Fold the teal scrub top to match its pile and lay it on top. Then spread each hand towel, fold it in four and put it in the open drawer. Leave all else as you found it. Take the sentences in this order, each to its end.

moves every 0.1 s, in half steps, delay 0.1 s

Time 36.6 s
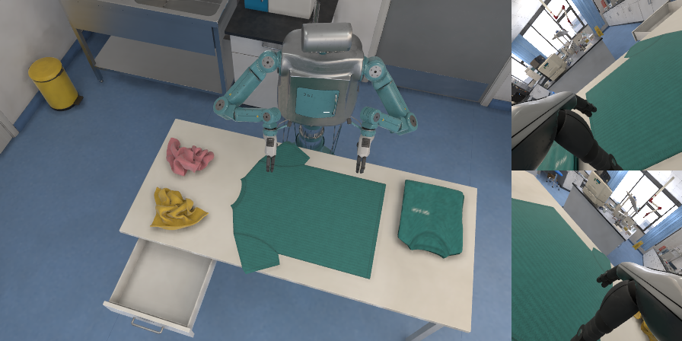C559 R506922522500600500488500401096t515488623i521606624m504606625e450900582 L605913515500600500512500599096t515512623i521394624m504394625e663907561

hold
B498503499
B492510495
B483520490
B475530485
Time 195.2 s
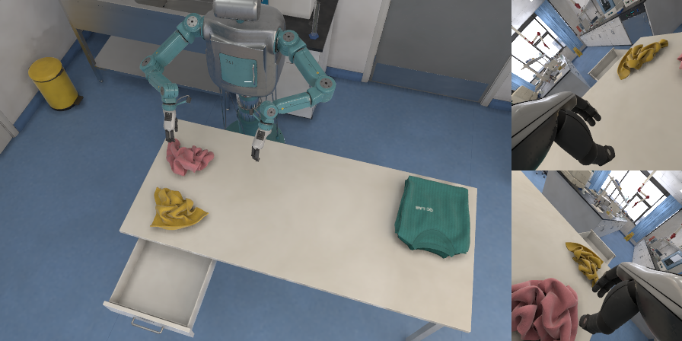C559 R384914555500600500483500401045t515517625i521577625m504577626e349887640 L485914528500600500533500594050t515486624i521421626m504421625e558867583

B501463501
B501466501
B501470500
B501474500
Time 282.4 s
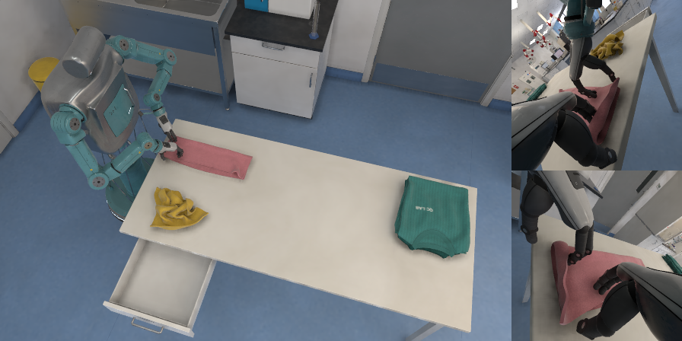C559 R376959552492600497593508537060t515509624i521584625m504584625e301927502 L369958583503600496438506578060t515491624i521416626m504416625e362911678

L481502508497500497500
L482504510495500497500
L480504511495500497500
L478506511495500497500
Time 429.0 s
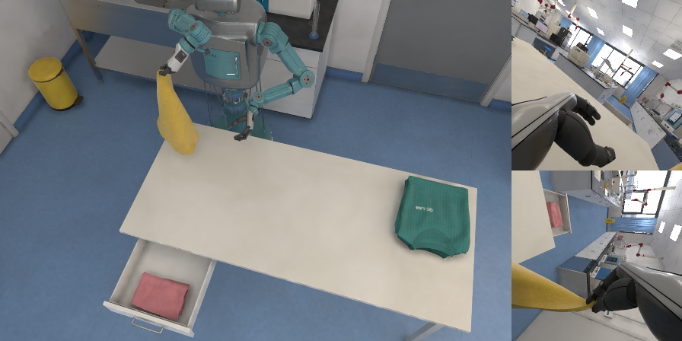C559 R396816563426564521472500404000t505546624i521547624m511557628e407815633 L459927566414521453452500588055t515488624i521418625m504418625e549918647

hold
hold
hold
hold
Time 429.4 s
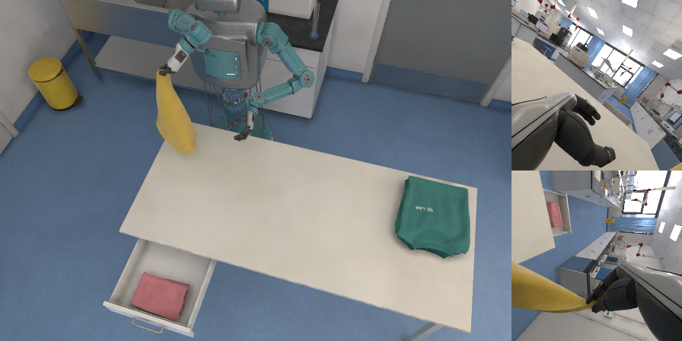C559 R396816563426564521472500404000t505546624i521547624m511557628e407815633 L459927566414521453452500588055t515488624i521418625m504418625e549918647

hold
hold
hold
hold
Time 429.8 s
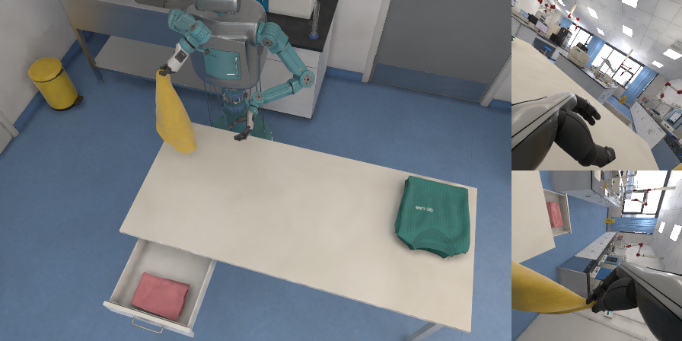C559 R396816563426564521472500404000t505546624i521547624m511557628e407815633 L459927566414521453452500588055t515488624i521418625m504418625e549918647

hold
hold
hold
hold
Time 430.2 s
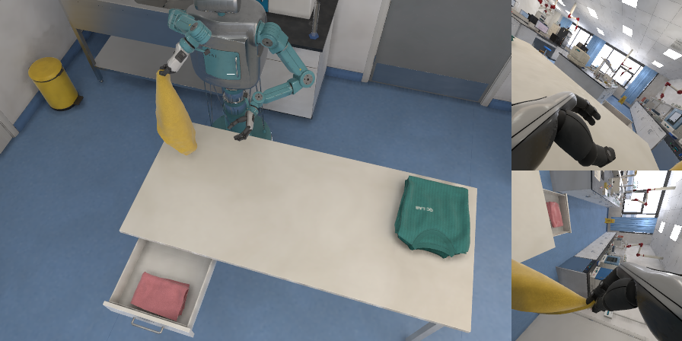C559 R396816563426564521472500404000t505546624i521547624m511557628e407815633 L459927566414521453452500588055t515488624i521418625m504418625e549918647

hold
hold
hold
hold
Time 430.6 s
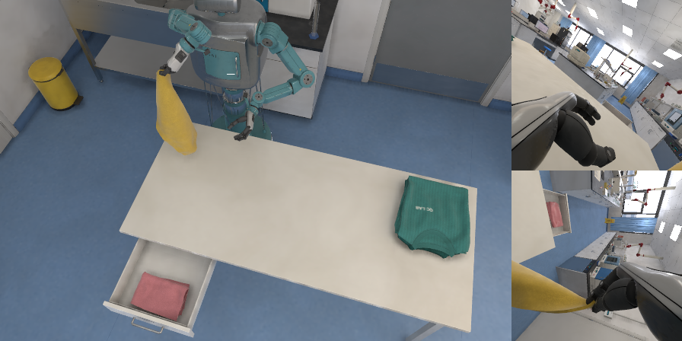C559 R396816563426564521472500404000t505546624i521547624m511557628e407815633 L459927566414521453452500588055t515488624i521418625m504418625e549918647

hold
hold
hold
hold
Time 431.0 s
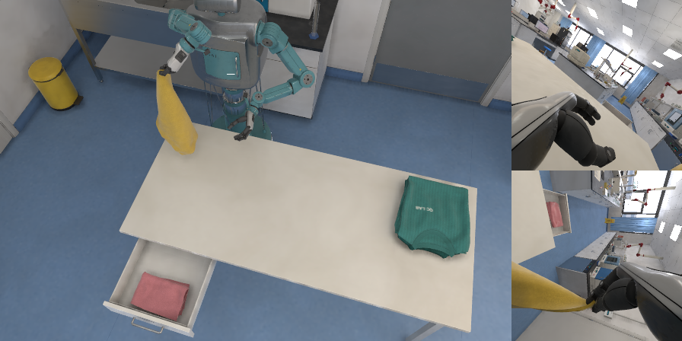C559 R396816563426564521472500404000t505546624i521547624m511557628e407815633 L459927566414521453452500588055t515488624i521418625m504418625e549918647

hold
hold
hold
hold
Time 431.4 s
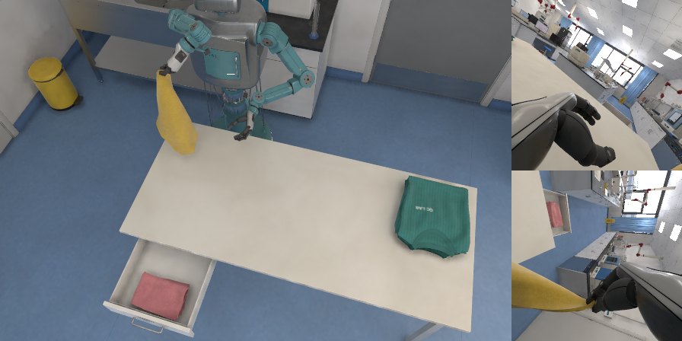C559 R396816563426564521472500404000t505546624i521547624m511557628e407815633 L459927566414521453452500588055t515488624i521418625m504418625e549918647

hold
hold
hold
hold
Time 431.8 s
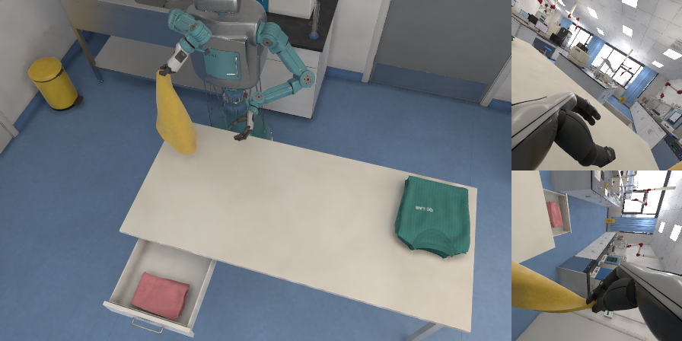C559 R396816563426564521472500404000t505546624i521547624m511557628e407815633 L459927566414521453452500588055t515488624i521418625m504418625e549918647

hold
hold
hold
hold
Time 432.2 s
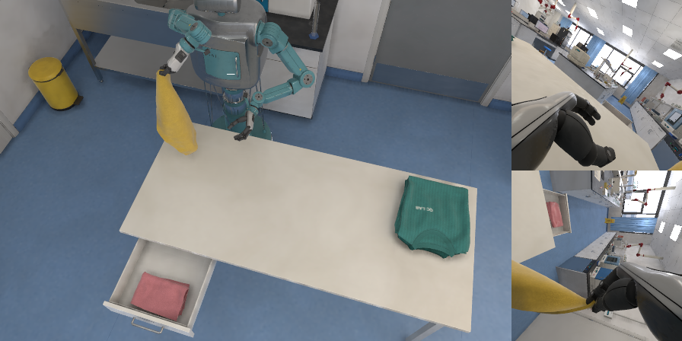C559 R396816563426564521472500404000t505546624i521547624m511557628e407815633 L459927566414521453452500588055t515488624i521418625m504418625e549918647

hold
hold
hold
hold
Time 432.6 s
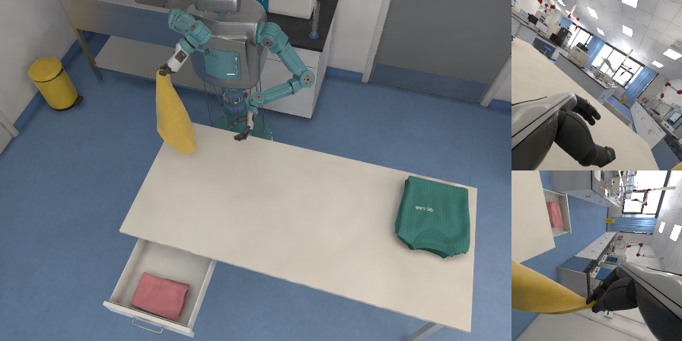C559 R396816563426564521472500404000t505546624i521547624m511557628e407815633 L459927566414521453452500588055t515488624i521418625m504418625e549918647

hold
hold
hold
hold
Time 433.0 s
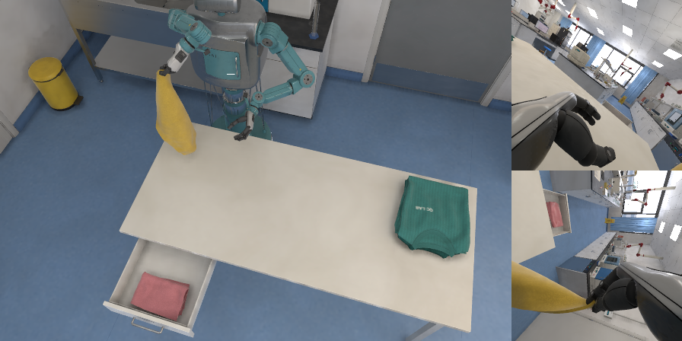C559 R396816563426564521472500404000t505546624i521547624m511557628e407815633 L459927566414521453452500588055t515488624i521418625m504418625e549918647

hold
hold
hold
hold
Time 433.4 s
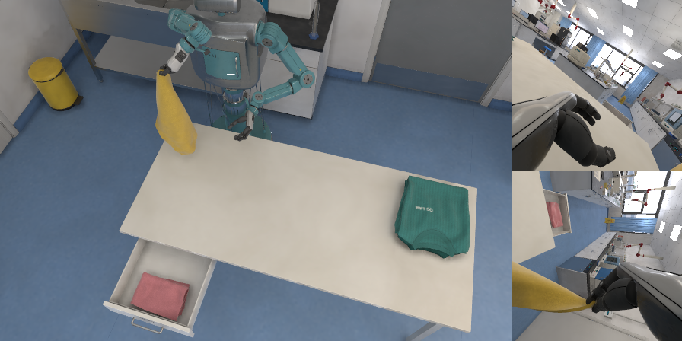C559 R396816563426564521472500404000t505546624i521547624m511557628e407815633 L459927566414521453452500588055t515488624i521418625m504418625e549918647

hold
hold
hold
hold
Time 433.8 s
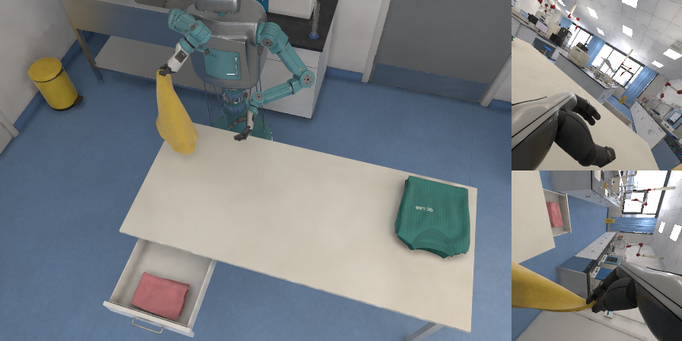C559 R396816563426564521472500404000t505546624i521547624m511557628e407815633 L459927566414521453452500588055t515488624i521418625m504418625e549918647

hold
hold
hold
hold
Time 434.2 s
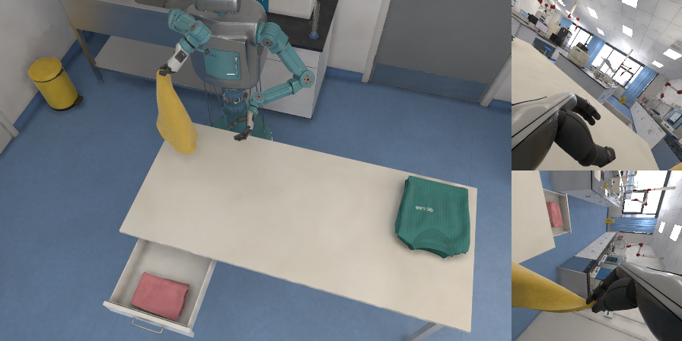C559 R396816563426564521472500404000t505546624i521547624m511557628e407815633 L459927566414521453452500588055t515488624i521418625m504418625e549918647

hold
hold
hold
hold
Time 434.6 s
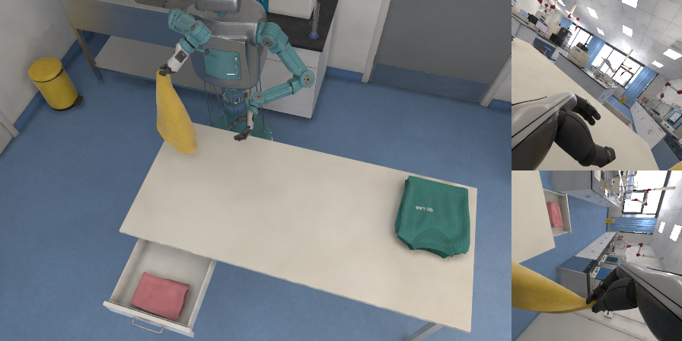C559 R396816563426564521472500404000t505546624i521547624m511557628e407815633 L459927566414521453452500588055t515488624i521418625m504418625e549918647

hold
hold
hold
hold
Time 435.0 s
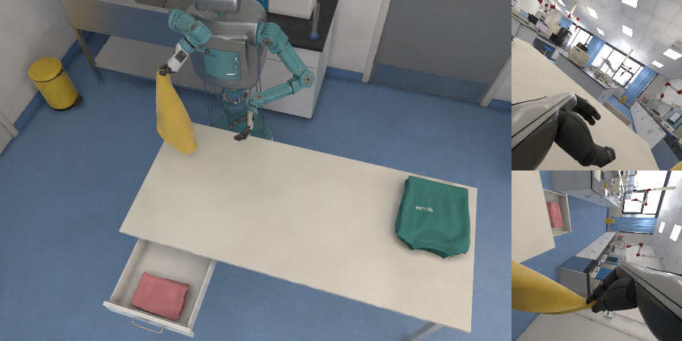C559 R396816563426564521472500404000t505546624i521547624m511557628e407815633 L459927566414521453452500588055t515488624i521418625m504418625e549918647

hold
hold
hold
hold
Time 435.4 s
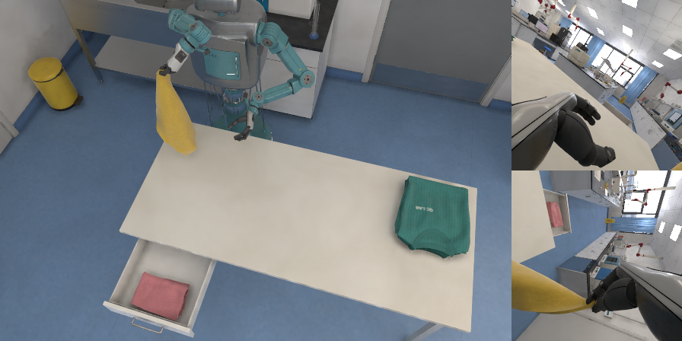C559 R396816563426564521472500404000t505546624i521547624m511557628e407815633 L459927566414521453452500588055t515488624i521418625m504418625e549918647

hold
hold
hold
hold
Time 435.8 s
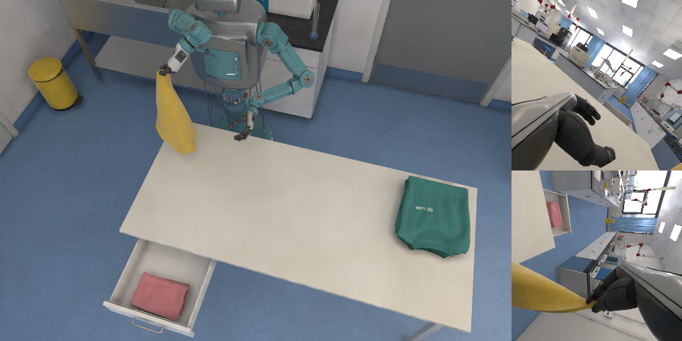C559 R396816563426564521472500404000t505546624i521547624m511557628e407815633 L459927566414521453452500588055t515488624i521418625m504418625e549918647

hold
hold
hold
hold
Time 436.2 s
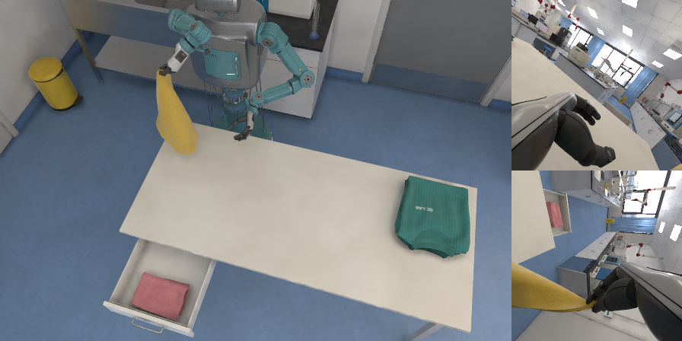C559 R396816563426564521472500404000t505546624i521547624m511557628e407815633 L459927566414521453452500588055t515488624i521418625m504418625e549918647

hold
hold
hold
hold
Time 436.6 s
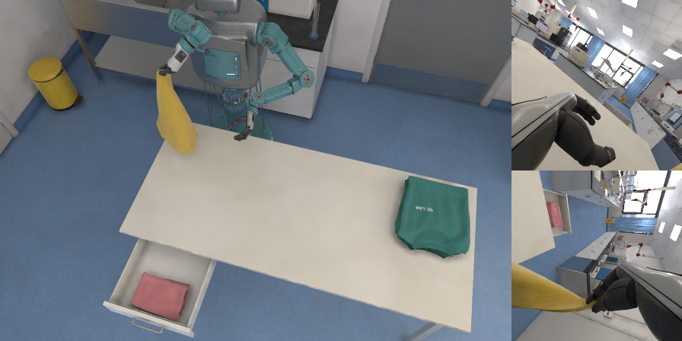C559 R396816563426564521472500404000t505546624i521547624m511557628e407815633 L459927566414521453452500588055t515488624i521418625m504418625e549918647

hold
hold
hold
hold
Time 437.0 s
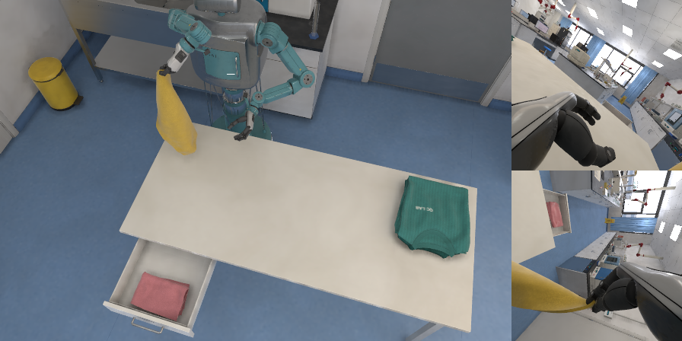C559 R396816563426564521472500404000t505546624i521547624m511557628e407815633 L459927566414521453452500588055t515488624i521418625m504418625e549918647

hold
hold
hold
hold
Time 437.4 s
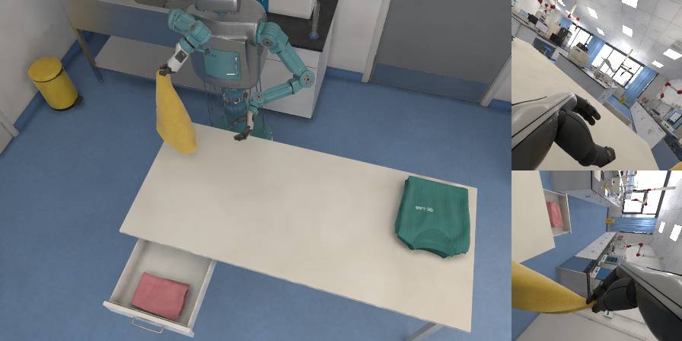C559 R396816563426564521472500404000t505546624i521547624m511557628e407815633 L459927566414521453452500588055t515488624i521418625m504418625e549918647

hold
hold
hold
hold
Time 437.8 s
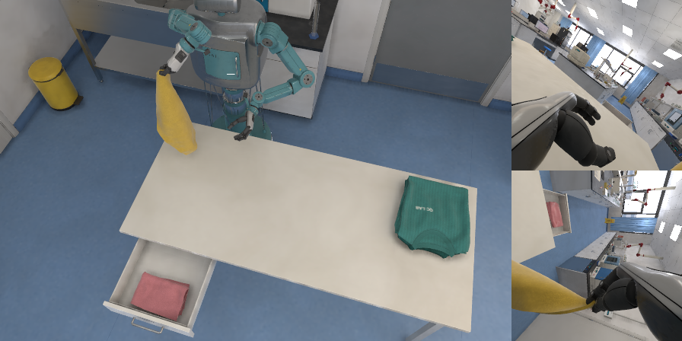C559 R396816563426564521472500404000t505546624i521547624m511557628e407815633 L459927566414521453452500588055t515488624i521418625m504418625e549918647

hold
hold
hold
hold
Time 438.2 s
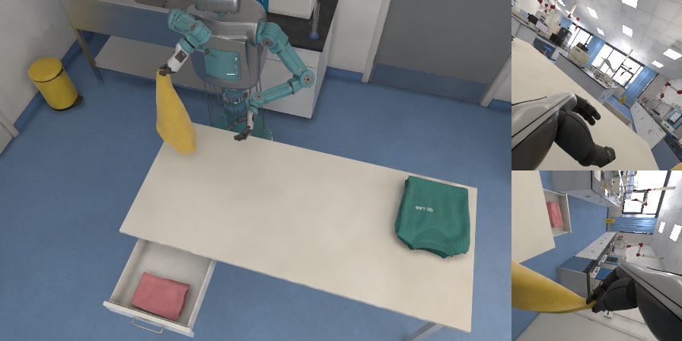C559 R396816563426564521472500404000t505546624i521546624m511557628e407815633 L459927566414521453452500588055t515488624i521418625m504418625e549918647

hold
hold
hold
hold
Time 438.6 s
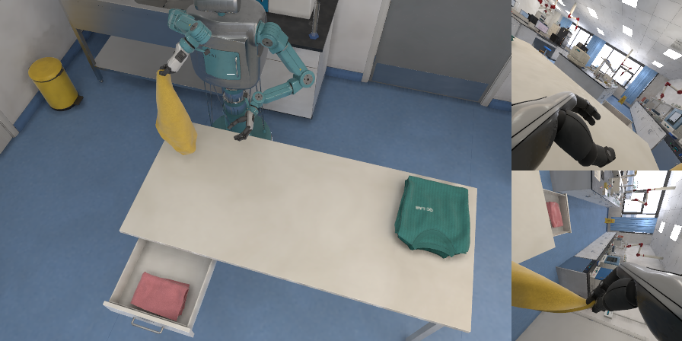C559 R396816563426564521472500404000t505546624i521546624m511557628e407815633 L459927566414521453452500588055t515488624i521418625m504418625e549918647

hold
hold
hold
hold
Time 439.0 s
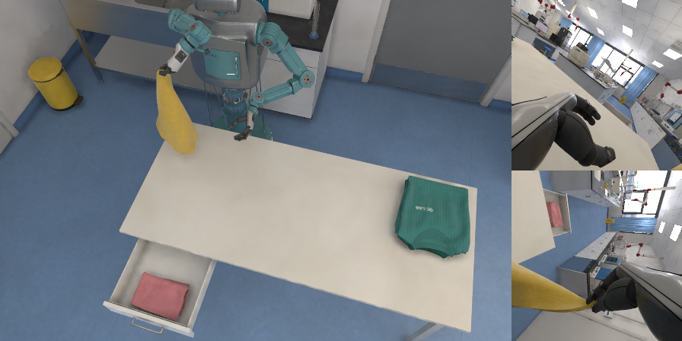C559 R396816563426564521472500404000t505546624i521546624m511557628e407815633 L459927566414521453452500588055t515488624i521418625m504418625e549918647

hold
hold
hold
hold
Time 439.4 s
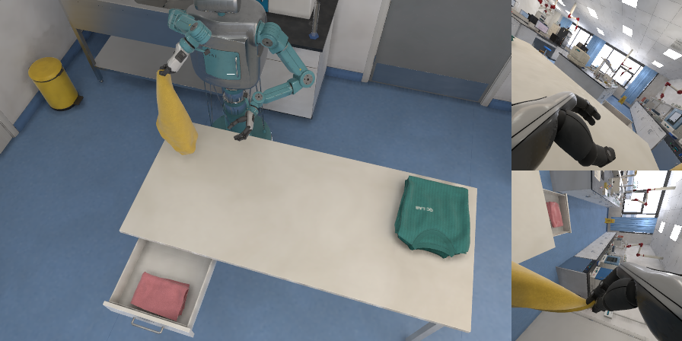C559 R396816563426564521472500404000t505546624i521546624m511557628e407815633 L459927566414521453452500588055t515488624i521418625m504418625e549918647

hold
hold
hold
hold
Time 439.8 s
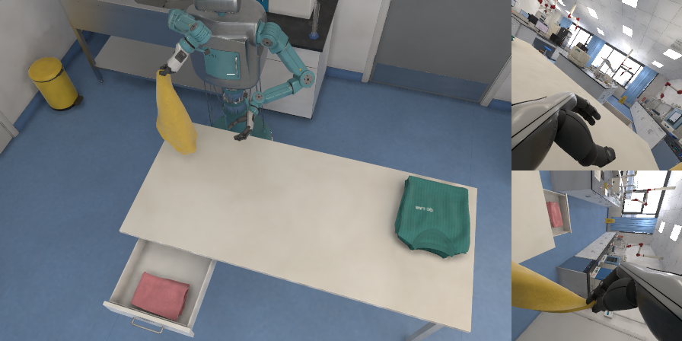C559 R396816563426564521472500404000t505546624i521546624m511557628e407815633 L459927566414521453452500588055t515488624i521418625m504418625e549918647

hold
hold
hold
hold
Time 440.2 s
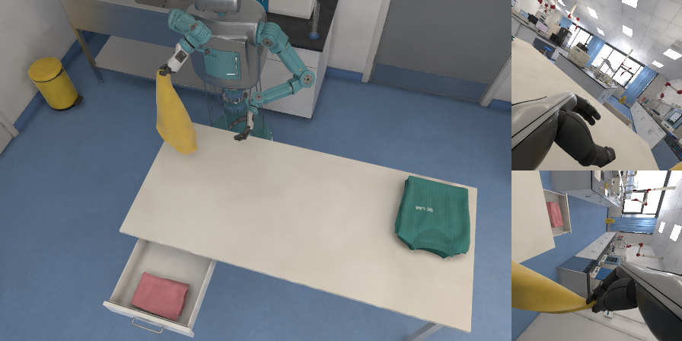C559 R396816563426564521472500404000t505546624i521546624m511557628e407815633 L459927566414521453452500588055t515488624i521418625m504418625e549918647

hold
hold
hold
hold
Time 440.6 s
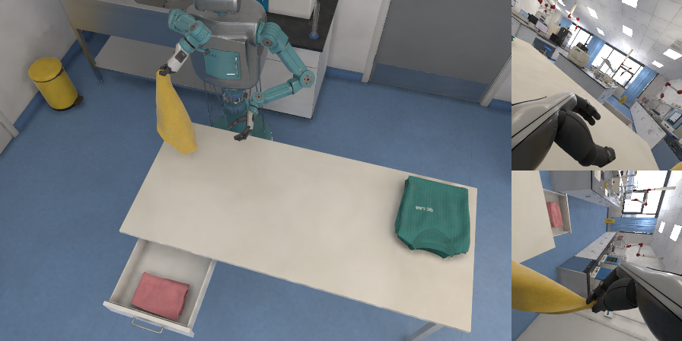C559 R396816563426564521472500404000t505546624i521546624m511557628e407815633 L459927566414521453452500588055t515488624i521418625m504418625e549918647

hold
R500500502494502501500
R500500502490502502500
R499500504486504503500
R499500504483504506500
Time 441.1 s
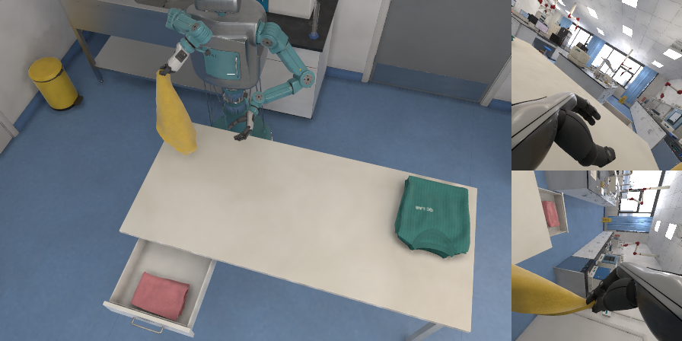C559 R396816563426564519471494405000t505546624i521546624m511557628e402812634 L459927566414521453452500588055t515488624i521418625m504418625e549918647

R499500506479506507500e461490501
R499502506479506505500
R499502504477506505500
R499500506475508508500
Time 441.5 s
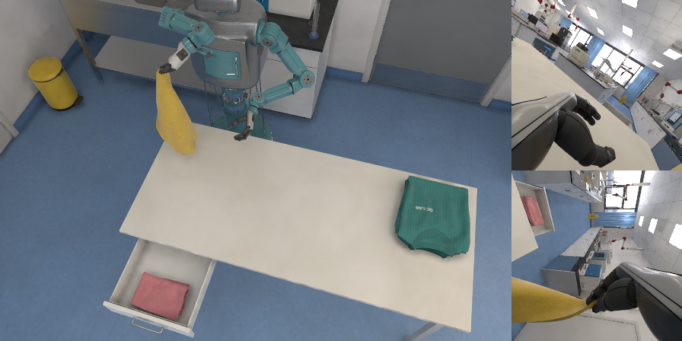C559 R396817564423563512468478408000t504546623i521546624m511557628e395810634 L459927566414521453452500588055t515488624i521418625m504418625e549918647

R499500506473508508500
R499500506471508509500
R499500506471508509500
R501502506473508508500
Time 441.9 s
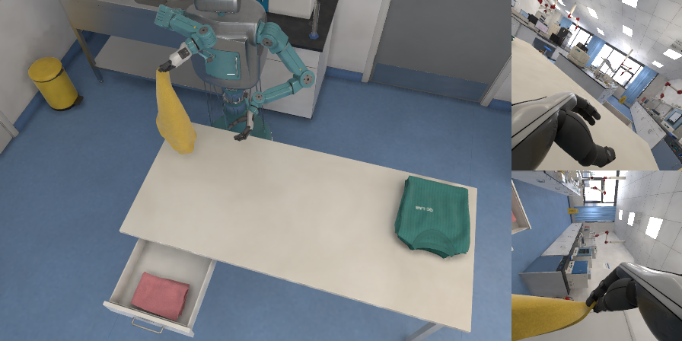C559 R395816565420560503465457417000t502550622i520540621m510557628e392809635 L459927566414521453452500588055t515488624i521418625m504418625e549918647

R499502506473508508500i498488493
R499502506475506508500t517529485
R499502506475506508500i500498499e502490508
R499502504477506507500e511486512
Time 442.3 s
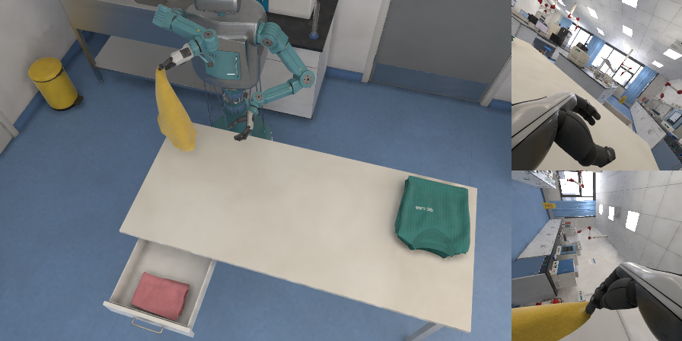C559 R395817566417555496464440428000t502555620i519531617m511559628e391808635 L459927566414521453452500588055t515488624i521418625m504418625e549918647

R501500504479506505500
R501502504482506504500e512492509
R499502504484504504500t517526487
R501500504487504505500e510494508
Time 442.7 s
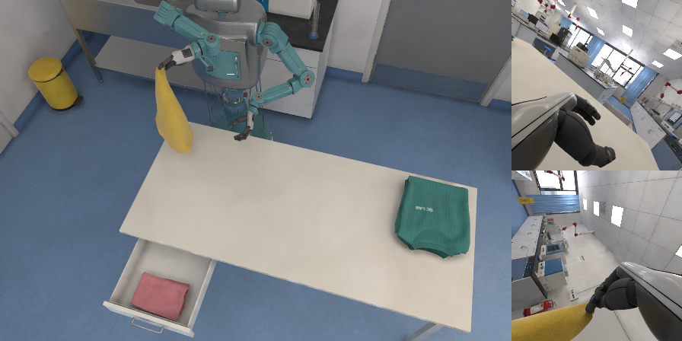C559 R395817567415552493464431438000t502555620i519532617m511559628e392807636 L459927566414521453452500588055t515488624i521418625m504418625e549918647

hold
hold
hold
hold
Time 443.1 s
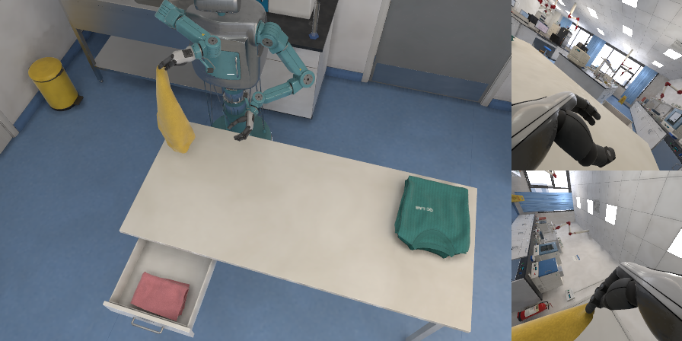C559 R395817567414550491464427441000t502555620i519532617m511559628e394806637 L459927566414521453452500588055t515488624i521418625m504418625e549918647

hold
hold
hold
hold
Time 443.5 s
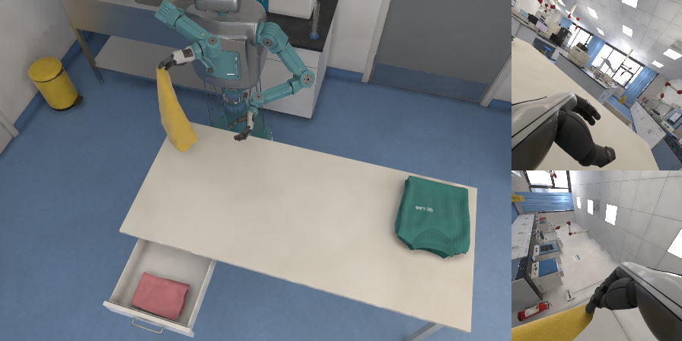C559 R395817567414550491464427441000t502555620i519532617m511559628e394806637 L459927566414521453452500588055t515488624i521418625m504418625e549918647

hold
hold
hold
hold
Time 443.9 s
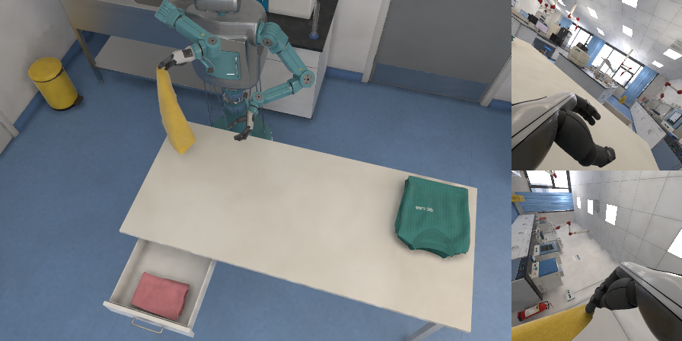C559 R395817567414550491464427441000t502555620i519532617m511559628e394806637 L459927566414521453452500588055t515488624i521418625m504418625e549918647

hold
hold
hold
hold
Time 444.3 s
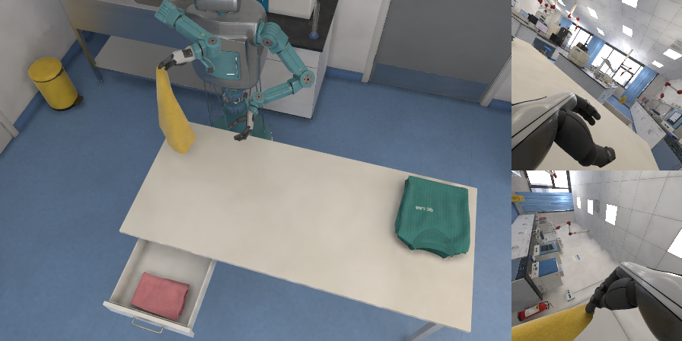C559 R395817567414550491464427441000t502555620i519532617m511559628e394806637 L459927566414521453452500588055t515488624i521418625m504418625e549918647

hold
hold
hold
hold
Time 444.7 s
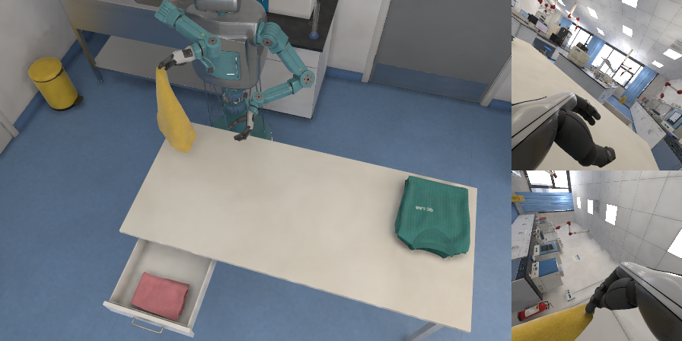C559 R395817567414550491464427441000t502555620i519532617m511559628e394806637 L459927566414521453452500588055t515488624i521418625m504418625e549918647

hold
hold
hold
hold
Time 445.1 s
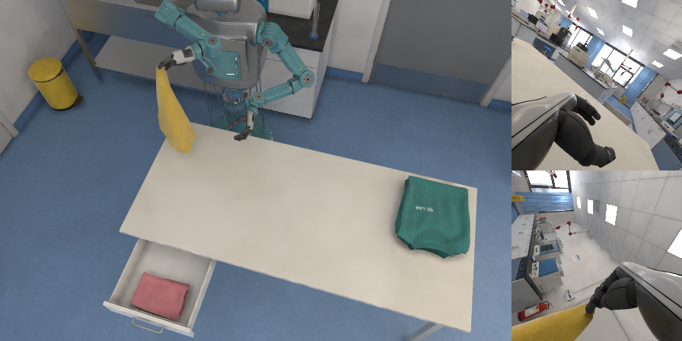C559 R395817567414550491464427441000t502555620i519532617m511559628e394806637 L459927566414521453452500588055t515488624i521418625m504418625e549918647

hold
hold
hold
hold
